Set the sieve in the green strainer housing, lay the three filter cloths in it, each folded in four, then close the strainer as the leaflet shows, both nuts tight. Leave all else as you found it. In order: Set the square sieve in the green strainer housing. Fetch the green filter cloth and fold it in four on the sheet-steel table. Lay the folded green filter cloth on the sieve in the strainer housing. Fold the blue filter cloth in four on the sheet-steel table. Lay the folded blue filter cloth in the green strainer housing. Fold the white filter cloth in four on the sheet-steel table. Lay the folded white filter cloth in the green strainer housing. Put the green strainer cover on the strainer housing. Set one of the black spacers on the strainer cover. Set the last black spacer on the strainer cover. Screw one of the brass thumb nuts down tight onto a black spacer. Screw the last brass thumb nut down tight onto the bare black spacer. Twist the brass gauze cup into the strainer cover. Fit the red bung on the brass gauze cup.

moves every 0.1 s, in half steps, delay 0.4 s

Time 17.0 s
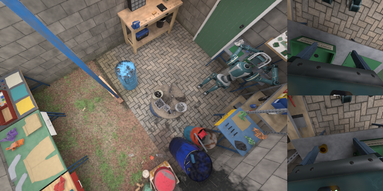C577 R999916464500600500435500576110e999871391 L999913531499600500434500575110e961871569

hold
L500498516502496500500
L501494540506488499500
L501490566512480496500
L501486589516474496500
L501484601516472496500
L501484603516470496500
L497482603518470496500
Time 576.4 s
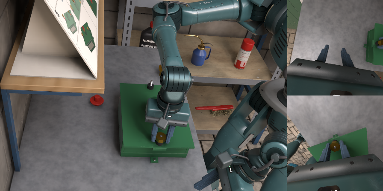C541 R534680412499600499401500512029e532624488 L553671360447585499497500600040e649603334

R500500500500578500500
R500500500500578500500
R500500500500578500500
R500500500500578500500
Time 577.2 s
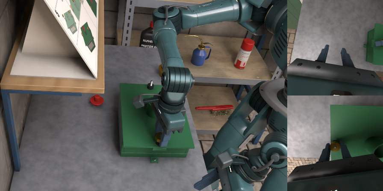C541 R534681413498600500467500594031e533627487 L553671360447585499497500600040e649603334

R502500499500526500500
R500500500500530500505
R500500500500548500500
R500500500500566500505
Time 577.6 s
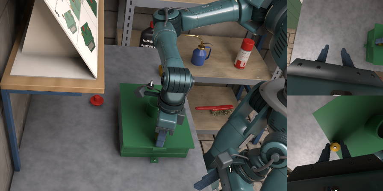C541 R534681413499600501518500598031e534629487 L553671360447585499497500600040e649603334

R500500500500576500500
R500500500500580500505
R500502500500562500500
R500502500500530500500
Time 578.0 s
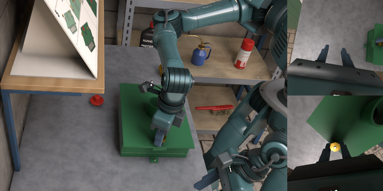C541 R534680413499600501547500588031e534630487 L553671360447585499497500600040e649603334

hold
hold
R500500500500500500505
hold
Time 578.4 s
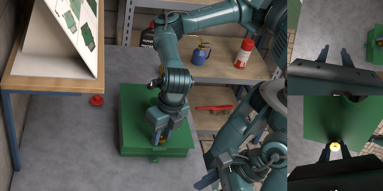C541 R534681412499600502583500555031e535632486 L553670360447585499497500600040e649603334

hold
R500500500500500500515
hold
hold
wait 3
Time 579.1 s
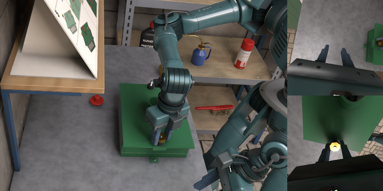C541 R534681412499600502584500554037e535632486 L553671360447585499497500600040e649603334

R500500500500474500500
R500500500500426500500
R498500501500394500500
R497500500500384500500
R499500498500382500500
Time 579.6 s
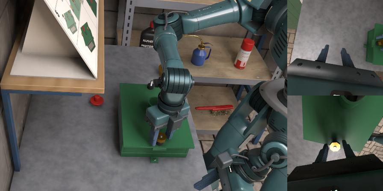C541 R534681412499600502583500557045e535632486 L553671360447585499497500600040e649603334

R500498500498384501500
R503500500498382501500
R500500500501382502500
R499500498501382502500
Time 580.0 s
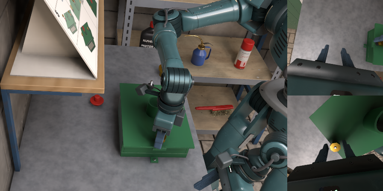C541 R533681412499600501518500598045e534630487 L553671360447585499497500600040e649603334

R500500500500384500500
R501500502500384500500
R500500500500382500500
R500500500500382500500
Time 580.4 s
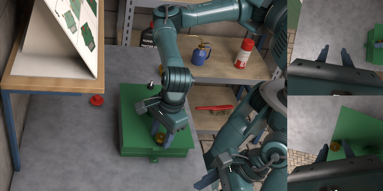C541 R534680412498600499434499575045e533627487 L553671360447585499497500600040e649603334

R500500500500384500500
R500500500500410500500
R502500499500456500500
hold
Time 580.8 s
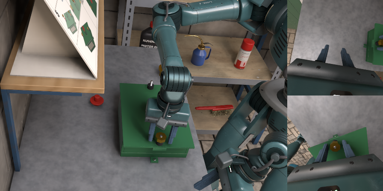C541 R534681412500600499400500495045e532624488 L553671360447585499497500600040e649603334

hold
hold
hold
R500500500500500500495
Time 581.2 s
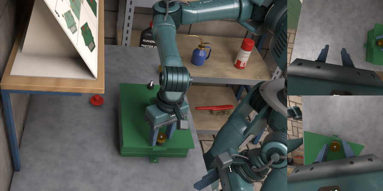C541 R534681412501600499416500446045e532623488 L553671360447585499497500600040e649603334

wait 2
R500500500500500500495
hold
R500500500500500500495
hold
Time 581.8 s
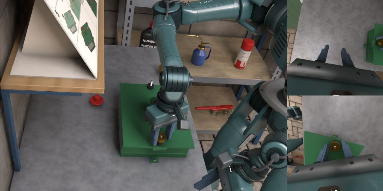C541 R534681412501600499416500446040e532623488 L553671360447585499497500600040e649603334

R500500500500500500495
hold
hold
hold
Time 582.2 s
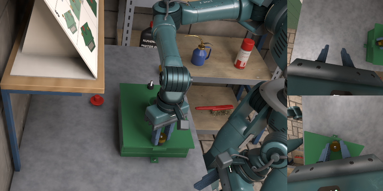C541 R534681412501600499416500446031e532623488 L553671360447585499497500600040e649603334

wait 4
R498500501500518500500
R498500501500550500500
R500500500500572500500
R499500498500578500500
R500500500500486500500
hold
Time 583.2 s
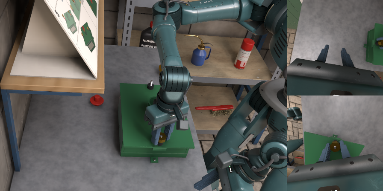C541 R534681412501600499413500450030e532623488 L553671360447585499497500600040e649603334

hold
hold
hold
R500500500500500500515
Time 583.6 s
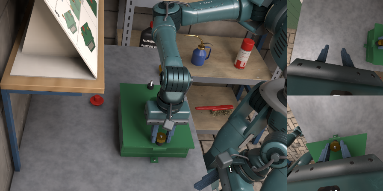C541 R534681412500600499403500476031e532624488 L553671360447585499497500600040e649603334

hold
hold
hold
hold
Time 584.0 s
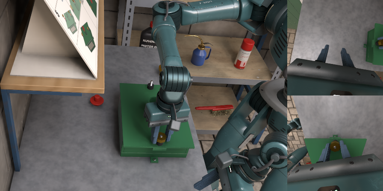C541 R534681412501600499405500469032e532624488 L553671360447585499497500600040e649603334

R500500500500498500500
R500500500500496500500
hold
hold
hold
